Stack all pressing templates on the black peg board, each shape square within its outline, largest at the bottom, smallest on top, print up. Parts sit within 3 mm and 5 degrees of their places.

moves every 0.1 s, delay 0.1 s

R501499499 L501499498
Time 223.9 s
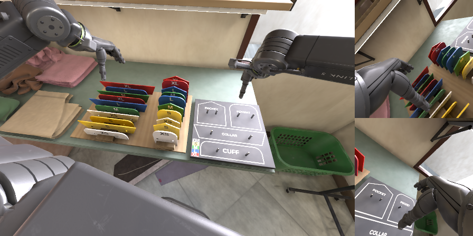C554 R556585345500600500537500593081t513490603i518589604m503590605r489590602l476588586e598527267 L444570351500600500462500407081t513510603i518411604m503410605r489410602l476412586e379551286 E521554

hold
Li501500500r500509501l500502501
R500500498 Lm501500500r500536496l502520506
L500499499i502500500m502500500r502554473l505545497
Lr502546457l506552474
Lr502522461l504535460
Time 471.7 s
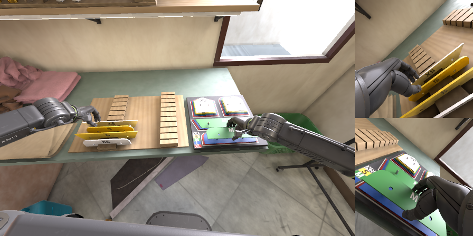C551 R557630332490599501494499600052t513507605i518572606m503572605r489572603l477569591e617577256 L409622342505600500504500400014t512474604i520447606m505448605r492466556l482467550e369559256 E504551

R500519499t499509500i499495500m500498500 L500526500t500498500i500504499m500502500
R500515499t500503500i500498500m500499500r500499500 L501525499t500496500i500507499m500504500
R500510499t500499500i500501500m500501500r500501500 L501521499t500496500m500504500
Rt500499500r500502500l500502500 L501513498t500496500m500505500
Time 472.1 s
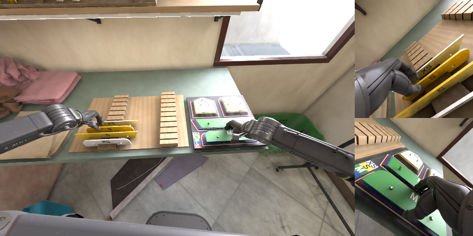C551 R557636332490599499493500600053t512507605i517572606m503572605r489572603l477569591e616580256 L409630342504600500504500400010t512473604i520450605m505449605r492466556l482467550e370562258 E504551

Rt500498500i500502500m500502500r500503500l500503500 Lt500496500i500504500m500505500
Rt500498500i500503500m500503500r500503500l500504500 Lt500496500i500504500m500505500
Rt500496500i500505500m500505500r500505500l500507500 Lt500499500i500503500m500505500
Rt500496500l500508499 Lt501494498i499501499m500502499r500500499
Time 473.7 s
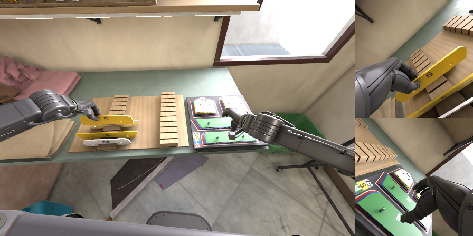C551 R549617336501596528482473595067t512500605i518579606m503579605r489579603l477579590e615579259 L416612343508600500505499400000t513467604i519455605m506456605r492466549l482466544e370560259 E504551

R478489505522493491500 L563479516497501479500e514522534
R477488504522493491500 L566485517497501478500e518524537
R477488503522493491500 L568489516497501478500e521524538
R476487501522493491500 L569492514497502480500r499499499l500499499
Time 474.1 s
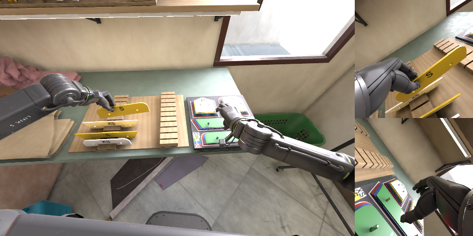C551 R541613338508586551471453584067t512500605i518579606m503579605r489579603l477579590e611584261 L437605348529596496503495400000t513467604i519455605m506456605r492465548l482465543e376568271 E504551

R476487500522493491500 L570494512496503481500
R475486499522494491500 L571495511496504483500
R474485498522494491500e486515508 L572496510496505484500
R473483497522494491500 L572497509496505485500
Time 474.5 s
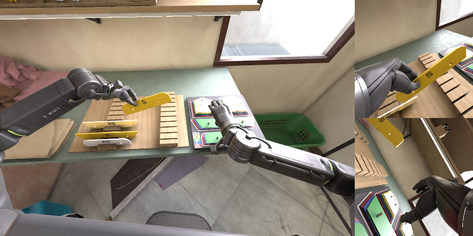C551 R533608340512570571460438567067t512500605i518579606m503579605r489579603l477579590e607590263 L460603352548587490498489401000t513467604i519455605m506456605r491465547l482464543e385576283 E504551

R473483495522494490500 L572498508496506486500
R472482493521494490500 L572498506497506487500
R471481492521494490500 L570499505497506488500
R472482494521494490500 L564499504497506490500
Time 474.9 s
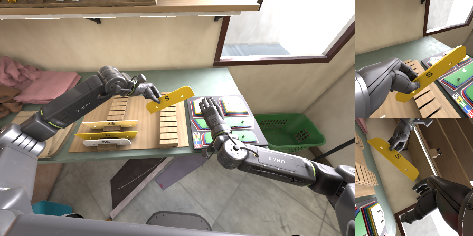C551 R525602339514551585449430551067t512500605i518579606m503579605r489579603l477579590e603594265 L481602354559579482490485402000t513467604i519455605m506456605r491465547l482464543e396581292 E504551

R474483499520495491500 L556500504497505491500
R479488506517496492500 L544500503498504493500
R485492512513497494500e489501513 L531500502499503495500
R491496511 L518500500
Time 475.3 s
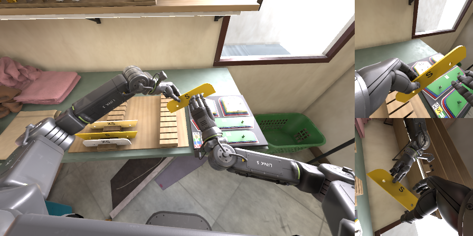C551 R516596340513528595438427530067t512500605i518579606m503579605r489579603l477579590e597598269 L502602355566571475482483403000t513467604i519455605m506456605r491465547l482464543e411586300 E504551

hold
hold
L500499499
hold
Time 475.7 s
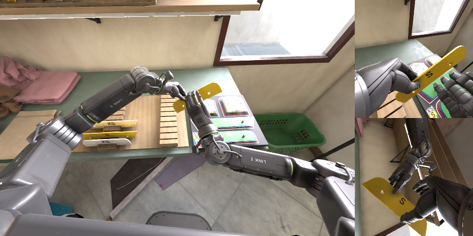C551 R514595342513523596436427526067t512500605i518579606m503579605r489579603l477579590e596597270 L506602355566570474480483403000t513467604i519455605m506456605r491465547l482464543e412586300 E504551

hold
R499501501500500502500
R498503503499500504500
R497506508498501507500
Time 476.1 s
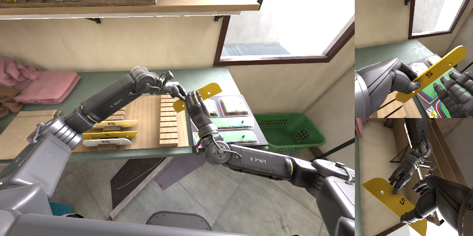C551 R514595342512524596437427526067t512500605i518579606m503579605r489579603l477579590e596597271 L506602356567570474480483403000t513467604i519455605m506456605r491465547l482464543e412586301 E504551

R497509513497501508500
R499509518497501507500
R501508521
R502506520
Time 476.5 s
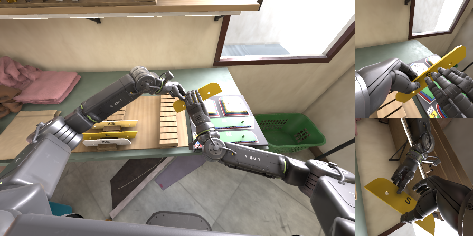C551 R514599348511528595444423529067t512500605i518579606m503579605r489579603l477579590e593599272 L506602356567570474480483403000t513467604i519455605m506456605r491465547l482464543e412586301 E504551

R502505517
R502502510
R502499505
R502498501
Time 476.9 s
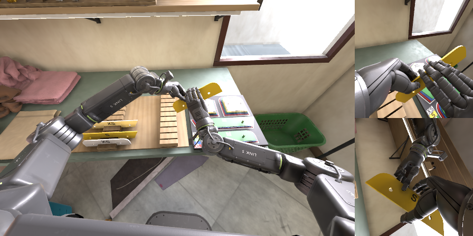C551 R514600353511528595444422529067t512500605i518579606m503579605r489579603l477579590e592599273 L506602356567570474480483403000t513467604i519455605m506456605r491465547l482464543e412586300 E504551

hold
hold
hold
Rt500501500i500499500m500497500r500499500l500497501
Rt500507500i500493500m500491500r500493500l500495501
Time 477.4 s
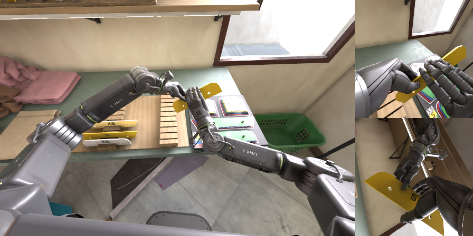C551 R515600353511528595444422529067t512500605i518579606m503579605r489579603l477579590e592599273 L506602356567570474480483403000t513467604i519455605m506456605r491465547l482464543e412586301 E504551

Rt500511500i500490500m500489500r500489500l500495501
Rt500510500i500490500m500495500l499496500
Rt500503500i500497500m500495500r500496500l499499499
Rt500499500i500501500m500499500r500496500l499498499 Lt500486495m498507496r500499500
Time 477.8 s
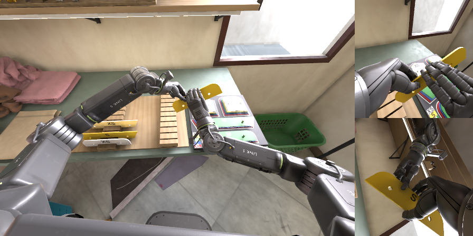C551 R515600353511528595444422529051t513507605i518570606m503570605r489569603l478569593e592599273 L506602356566570474480483403000t513467604i519455605m506456605r491465547l482464543e412586301 E504551

Rt500505500i500498500m500498500r500499499l499498498
Rt500512499i500495499m500498499r500498499
Rt500514499i500494500m500497500
Rt500514498i500493499m500495499 Li499507497m500506497
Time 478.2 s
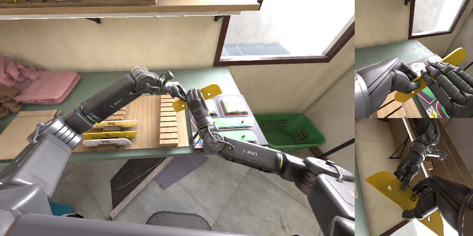C551 R515600353511528595444422529049t513508605i518570605m503570605r489569602l477567591e592599273 L506602356567570474480483403000t512467604i519455605m504456605r491464547l482464543e412586301 E504551

Rt500514499m500494500l500498500
Ri500492499
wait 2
R501500499 L501500499t500493498i500504499m500503499
R502501498 L502501499t500501500i499500500m500501500
Li500499500m500499500
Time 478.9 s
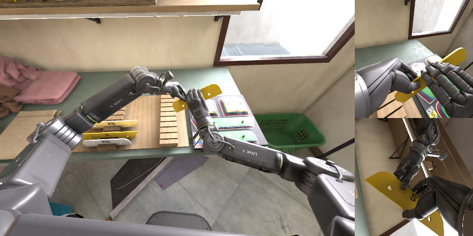C551 R515600353511528595444422529049t513508605i518569605m503569606r489569602l477565591e592599273 L506602356567570474480483403000t512468604i520455605m504456605r491464547l482464543e412586301 E504551

Lt500501500i500498500m500498500
Lt500501500i500497500m500497500
L499498499t500502500i500497500m500497500
L493491502t500505500i500495500m500495500r500501503l500501503
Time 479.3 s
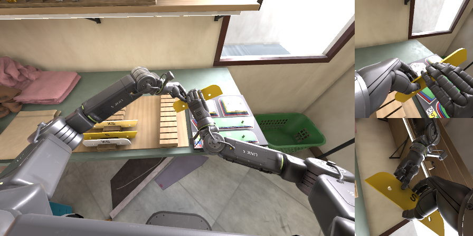C551 R515600353511528595444422529049t513508605i518569605m503569606r489569602l477565591e593599272 L506602356567570474480483403004t512470605i520453605m504454605r491464547l482464543e413586301 E504551

L484483505m501495500
L469477507501499502500t501503500r500502506l500501503
R501499499 L457476505503498504500t501501500i500498500l501502504
R503501499498501501500e502496501 L445485499505497508500r500500503l500501503
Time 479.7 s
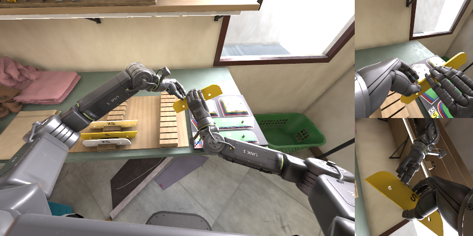C551 R515600353511528595444422529049t513508605i518569605m503569606r489569602l477565591e593599272 L500597358566571475481483403013t512474605i520448605m505448605r491466551l481465546e408582300 E504551

R506502498495501502500 L438495491507497512500r500500502
R511505497491502503500 L434506485508496516500r500500502l500500501
R515507496488502504500 L433512481508495517500l501501502
R519509496485503506500 L433514479508495517500
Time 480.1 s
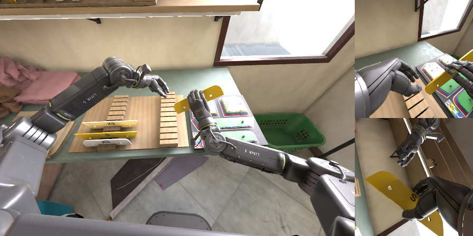C551 R518602352511534593446423535049t513508605i518569605m503569606r489569602l477565591e595597271 L480596356557581484487489401014t513474605i520447605m505448605r492466554l482467548e393578291 E504551

R523510495482503507500 L434514478507495516500r500500501
R524511494481504508500 L434514477506496515500
R525511494480504508500 L434513476504496515500
R525510493480504508500 L433512475503496514500
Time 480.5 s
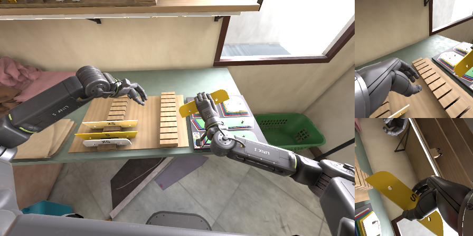C551 R524606351511550586453427549049t513508605i518569605m503569606r489569602l477565591e599595269 L460601351544589493494496400014t513474605i520447605m505448605r492466555l482468550e383574281 E504551

R525510493479504508500e518482495 L433511475502496514500
R526509492479505508500 L433511475501497513500
R526509491478505508500 L434512475501497512500
R526508490478505508500 L436515475500497511500
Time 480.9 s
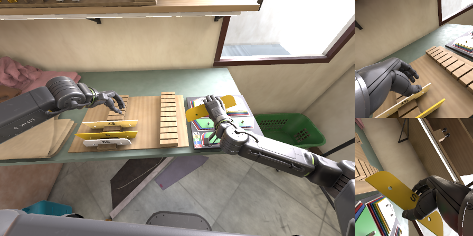C551 R532610349509570571462436567049t513508605i518569605m503569606r489569602l477565591e605590267 L438605344531595498499499400014t513474605i520447605m505448605r492466555l482468550e372564265 E504551

R526507489478505507500 L439520476500496511500
R526506488479506507500 L447527478500497510500
R525505488478506508500 L456533482500497508500
R525504487478506508500 L471532488
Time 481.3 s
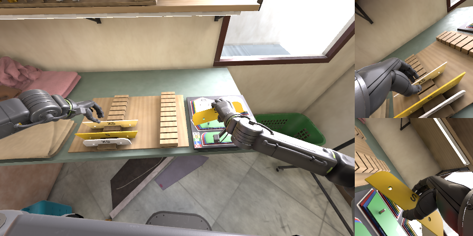C551 R540613345506586552472452583049t513508605i518569605m503569606r489569602l477565591e610584264 L417611337519598500503500400014t513474605i520447605m505448605r492466555l482468550e368552252 E504551

R524503486478506508500 L484528493500499503500
R524504485479506507500 L493518496
R523507484479506507500t499514498i499494500m501495498r501498500
R523511485479506507500
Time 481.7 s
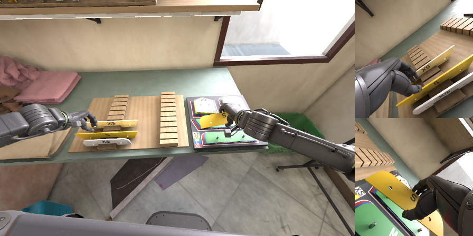C551 R549615339499597526483474595049t513508605i518569605m503569606r489569602l477565591e615576260 L409621334515599500504500400014t513474605i520447605m505448605r492466555l482468550e368551249 E504551

R522516485480506507500e508487492
R519524487483505506500
R516530490487504504500
R510530493491502502500
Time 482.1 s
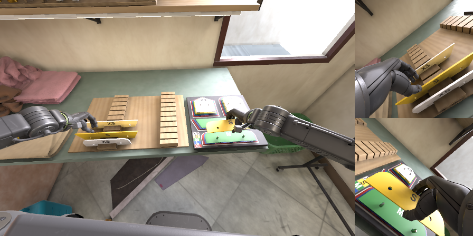C551 R555622334492600505490494599049t512508604i517569605m504569605r490569602l477565591e617574257 L408622334514599500504500400014t513474605i520447605m505448605r492466555l482468550e368551249 E504551

R506524496
R502515497
R501507498
hold
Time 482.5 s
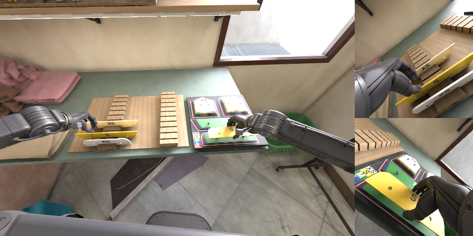C551 R557629333491600499491500600049t512508604i517569605m504569605r490569602l477565591e617575257 L409622334514599500504500400014t513474605i520447605m505448605r492466555l482468550e368551249 E504551

hold
hold
R500505500500501501500 L501507499
R500510500500502502500t501514499r500498500 L502515499501500501500
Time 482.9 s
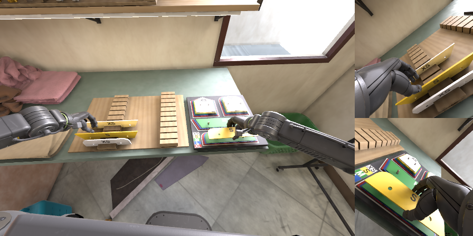C551 R557630332491600499491500600049t512508604i517569605m504569605r490569602l477565591e617575257 L409622334514599500504500400014t513474605i520447605m505448605r492466555l482468550e368551249 E504551

R500516500 L502523499
R500517499t501511500i500495500m500496500r500499500 L503525499t500497500i500503500m500503500
R500514499t500504500i500498500m500499500 L502524499t500494500i500505500m500505500
R501509499t499500500i500501500m500501500r500501500l500501500 L503520499i500505500
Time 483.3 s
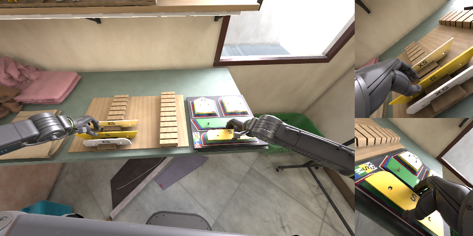C551 R557635333489599499493500600049t513507605i517569606m504569605r490569602l477565591e616578257 L409630334514599501504500400010t513472605i520449606m505450605r492466555l482468550e368555252 E504551

Rt499499500m500501500r500502500l500502500 L502513498t500495500i500506500m500505500
Rt500498500i500502500m500502500r500503500l500503500 L501507498t500495500i500506500m500505500
R500500499t500498500i500503500m500503500r500503500l500503500 Lt500495500i500506500m500505500
Rt500495500i500506500m500506500r500506500l500507500 L500500499t500496499i500502499m500501499
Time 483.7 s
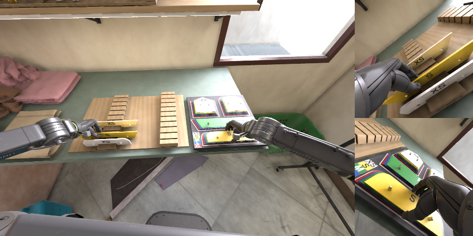C551 R557636333489599499493500600053t512506605i517571605m503571605r490571602l477567591e616578257 L410633334514599501504501400001t513468605i520454606m505454606r492466555l482468550e368557253 E504551

Rt500496500l500508500 Lt501489495i499504497m500503497r500500498l500499499
R500498499r500504500l500507500 Lt502484493i498507496m500506496l501500498
R500492499 Lt502483492i498508495m500507496r500500497
R500483499l500503499 L500498499i498509496m499508496l501500498
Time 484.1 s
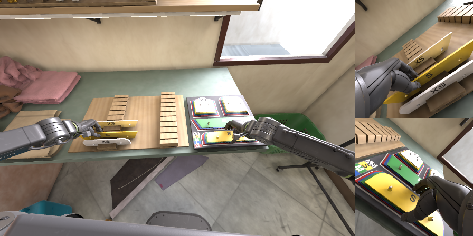C551 R557636333489599499493500600062t512502605i517576606m503576605r490576602l477576591e616578257 L410634334514599501504500400000t513466604i520455606m506454605r492466554l482467549e368557253 E504551

R500470499501500500500 L500491499t501484494r500500498l500500498
R499461499502499500500t500501500 L500483499r500500498l500500498
R495460501507498498500 L501471499r500500498l500500498
R491465503512496495500t500499500i500502500m500503500r500502500l500503499 L502462499
